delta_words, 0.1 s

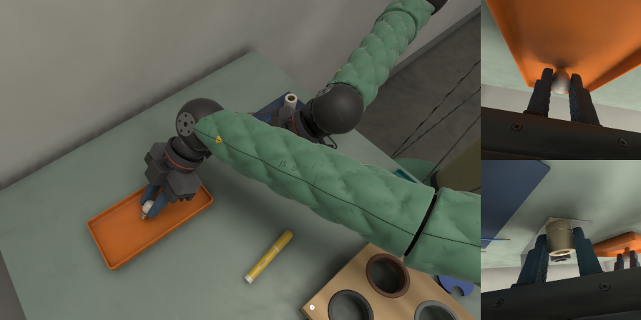R 22 563 352, -68 73 2, -3 0 -100, 30. L -185 553 227, -56 73 -39, 57 0 -82, 21. Camera 586, -1 86 51, 100 1 0

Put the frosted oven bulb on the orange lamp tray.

R down 1 tipaway 0 close 30 L right 4 down 7 away 2 tipaway 0 close 10
